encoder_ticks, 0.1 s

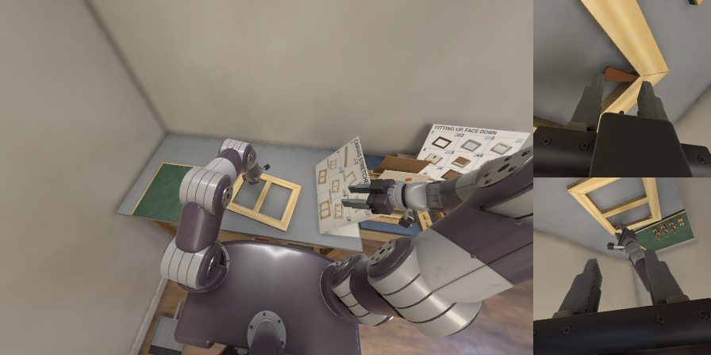R joints 41 0 19 129 -128 -59 37, 326 -217 366, 30 63 -72, -90 44 1, 52. L joints -8 54 43 64 73 -19 51, 558 191 43, 44 25 -86, 75 42 50, 42. Torso joints 878. Base. Camera 13 10 881, 55 9 -83, 15 -99 0
2509,2052,2266,3511,588,1374,2471,52,1962,2661,2534,2780,2873,1835,2634,42,878,0,0,2048

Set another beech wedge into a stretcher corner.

2509,2052,2266,3511,588,1374,2471,52,1964,2665,2544,2768,2861,1838,2642,42,878,0,0,2048
